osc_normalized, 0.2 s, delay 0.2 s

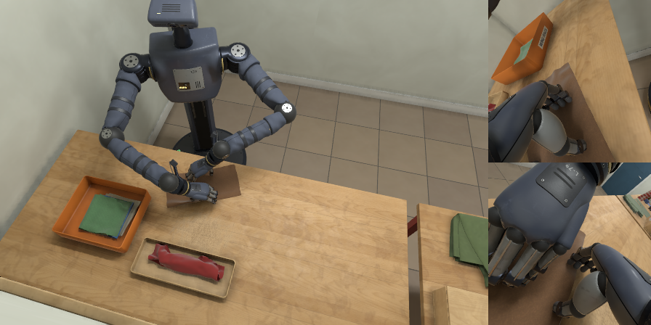R 577 -2 18, 0 0 -100, -4 100 0, 70, tips 15 4 124, 21 89 126, 4 89 125, -12 90 122, -28 91 108. L 468 -2 18, 0 0 -100, -5 100 0, 70, tips 15 -4 124, 21 -89 126, 4 -89 125, -13 -90 122, -27 -91 109. Base. Camera 1180 106 1219, -53 6 -85, 14 99 -1

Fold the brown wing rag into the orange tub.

[-0.003, 0.001, -0.005, 0.000, 0.000, 0.000, -0.46, 0.000, 0.000, 0.000, 0.000, 0.000, 0.000, 0.000, 0.000, 0.000, 0.000, 0.000, 0.000, 0.000, 0.000, 0.000, -0.006, 0.001, -0.017, 0.000, 0.000, 0.000, -0.46, 0.000, 0.000, 0.000, 0.000, 0.000, 0.000, 0.000, 0.000, 0.000, 0.000, 0.000, 0.000, 0.000, 0.000, 0.000, 0.000, 0.000, 0.000]
